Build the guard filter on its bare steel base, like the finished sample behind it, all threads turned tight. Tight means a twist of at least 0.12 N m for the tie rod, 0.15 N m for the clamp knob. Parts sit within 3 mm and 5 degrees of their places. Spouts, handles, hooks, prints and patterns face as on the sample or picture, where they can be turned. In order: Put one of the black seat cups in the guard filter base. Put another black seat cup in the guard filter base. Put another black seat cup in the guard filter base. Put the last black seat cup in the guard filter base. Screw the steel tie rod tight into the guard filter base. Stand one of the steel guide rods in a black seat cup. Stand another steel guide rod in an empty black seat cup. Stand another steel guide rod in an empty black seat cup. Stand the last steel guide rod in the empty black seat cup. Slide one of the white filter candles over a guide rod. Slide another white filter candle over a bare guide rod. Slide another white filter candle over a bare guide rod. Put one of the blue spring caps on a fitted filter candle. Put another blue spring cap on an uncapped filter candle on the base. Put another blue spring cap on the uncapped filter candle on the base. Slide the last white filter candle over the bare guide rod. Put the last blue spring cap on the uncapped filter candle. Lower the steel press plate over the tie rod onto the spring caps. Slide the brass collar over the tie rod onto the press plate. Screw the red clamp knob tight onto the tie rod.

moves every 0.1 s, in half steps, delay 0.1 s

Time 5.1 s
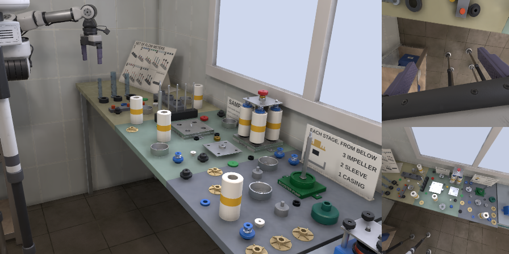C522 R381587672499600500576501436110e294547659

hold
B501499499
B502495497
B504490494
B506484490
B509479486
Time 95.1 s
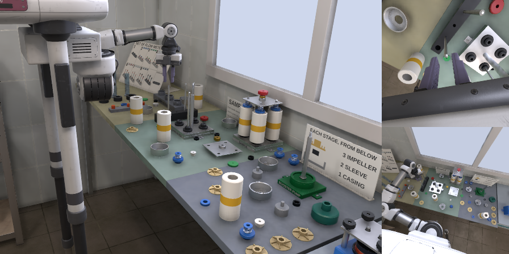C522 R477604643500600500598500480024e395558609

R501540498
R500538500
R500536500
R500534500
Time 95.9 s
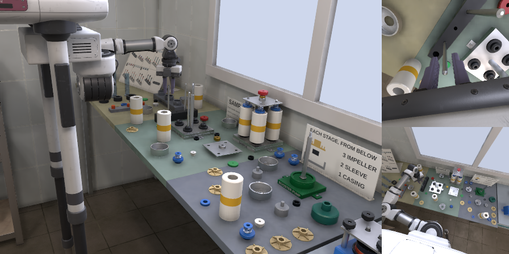C522 R477615643500600500598500480024e394564609

R500500500500500500482
hold
hold
hold
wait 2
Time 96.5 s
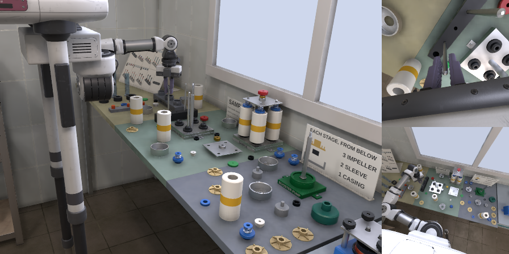C522 R477615643500600500598500480008e394564609

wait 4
R500486500
R500472500
R500454500
R500444500
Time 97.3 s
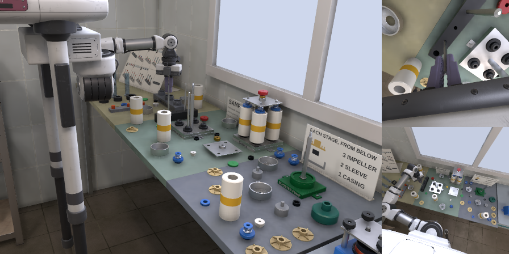C522 R477612643500600500598500480007e394561609

R500436500
R504432500
R524430493
R550434484
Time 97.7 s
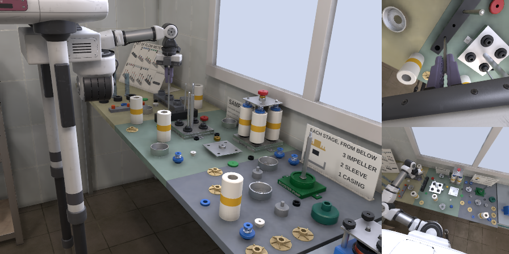C522 R478599643500600500598500480007e397555609

R575450473
R587468466
R591484455
R588494444
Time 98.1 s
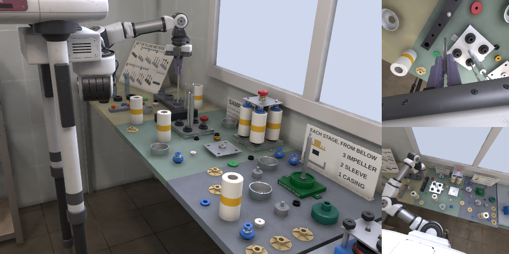C522 R492590637500600500598500480007e410550610

R582502434e558490502
R575510427e553488500
R564518421
R556526419
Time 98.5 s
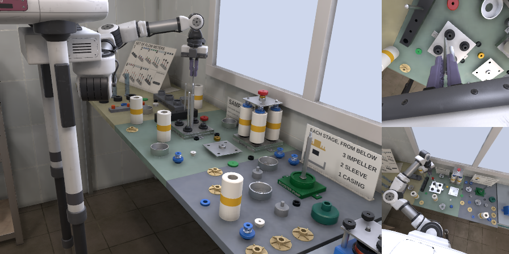C522 R508591624499600500598501480007e422548611

R543530426499500497500
R532530438
R519526458
R511522472
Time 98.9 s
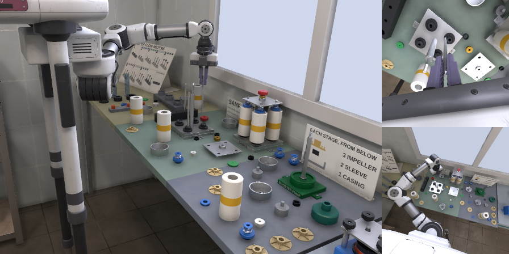C522 R517597610500600500598500480007e427549611

hold
R501504494
hold
R500500500
hold
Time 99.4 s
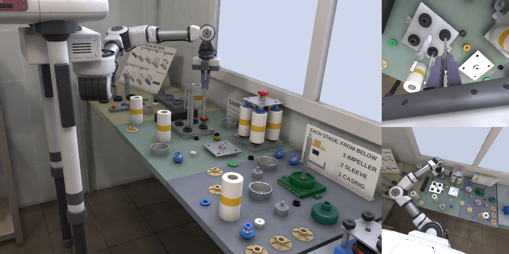C522 R517599607501600500598499480007e427550611

R500508500
R500524500499500502500
R499534502
R501534503
R500528500502500501500
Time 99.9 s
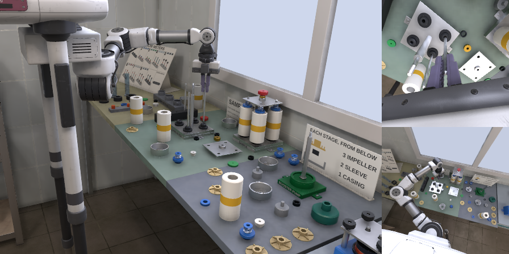C522 R517604607500600499598500480007e428553612

R501526498
R501524498
R502522501
R500514500
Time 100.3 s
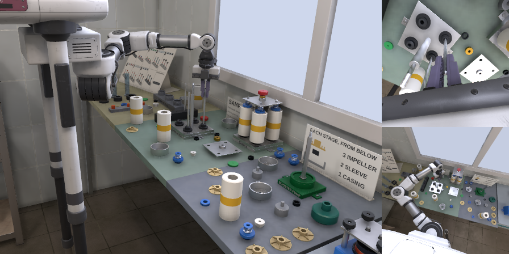C522 R518609607499600500598501480007e428555612

R500506500
hold
hold
R500500500500500500511
hold
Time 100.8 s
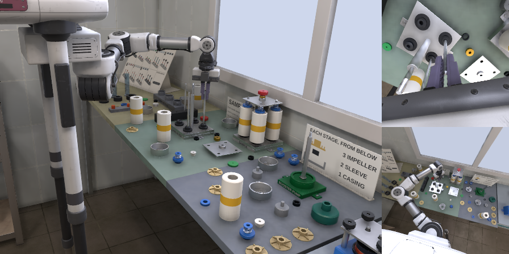C522 R518610607499600500598501480007e428555613

hold
hold
hold
hold
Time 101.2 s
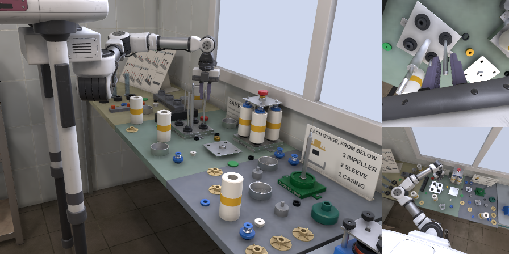C522 R518610607499600500598501480018e428555613

hold
R500480500
R500458500498500499506
R500436500
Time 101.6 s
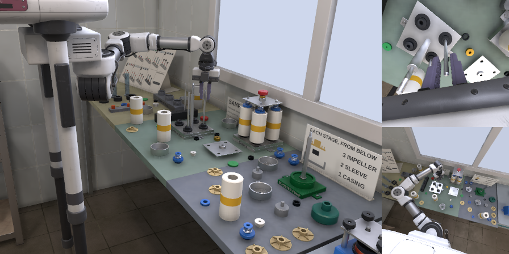C522 R518608607500600500598500480018e428554612

R498428503
R495428513
R488436530
R473456556
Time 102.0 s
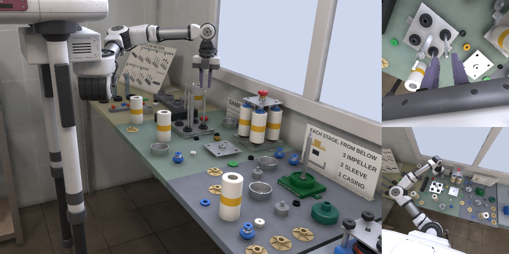C522 R517594609500600499598500480024e427548610

R464472578
R457490590
R459502591
R459514591503500499500
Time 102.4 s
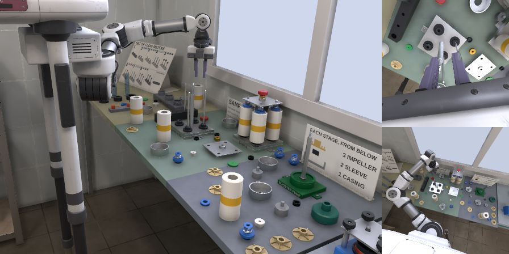C522 R510589624500600499598500480024e422548611

R459520591
R458526589
R461532586
R466536573
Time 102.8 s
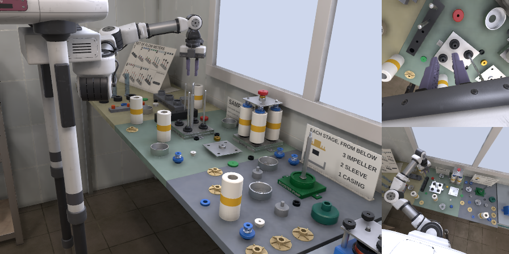C522 R502593642501600500598499480024e418552612

R472534558
R480528539
R488522525
R495514513
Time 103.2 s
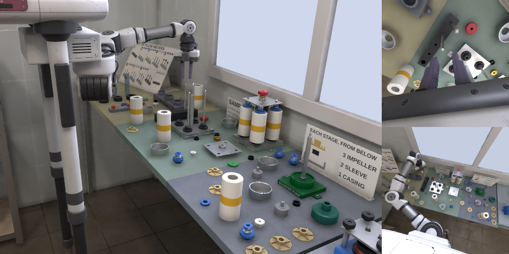C522 R497600653500600500598499480024e417556613

hold
hold
hold
hold
R503514499
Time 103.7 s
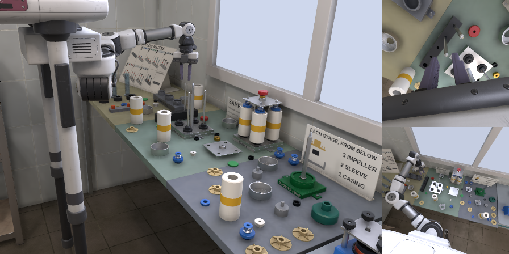C522 R496601654501600500598500480024e417556613

R504528497
R504540497
R501540498
R500540500
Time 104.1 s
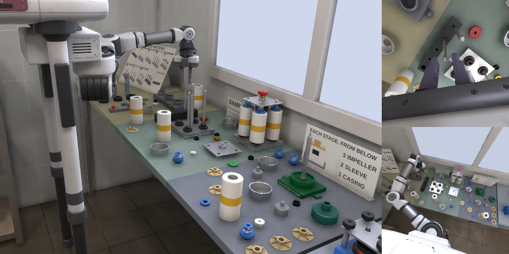C522 R497607654500600500598500480024e417559613

R500536500
R500532500
R500528500
R500518500
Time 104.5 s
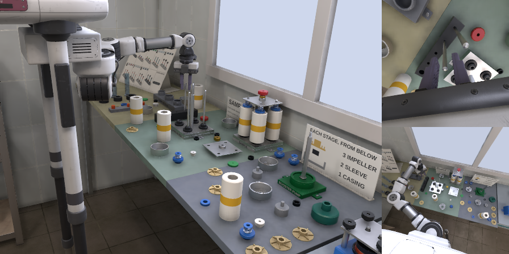C522 R497614654501600500598499480024e416563614

hold
hold
R498498499500500500482
hold
R500500500
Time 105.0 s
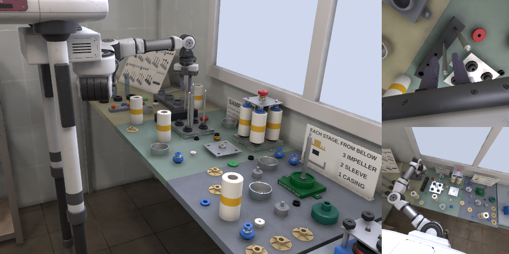C522 R497615654501600500598499480024e416563614

hold
hold
hold
hold
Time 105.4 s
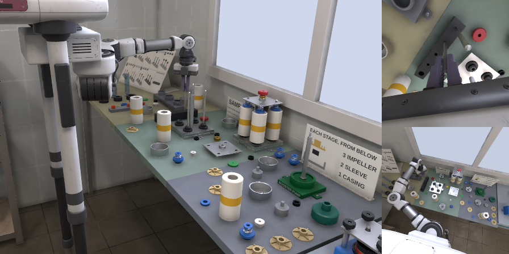C522 R497615654500600500598500480007e416563614

hold
R500486500
R500470500
R500454500500500500500
R500446500
R500438500
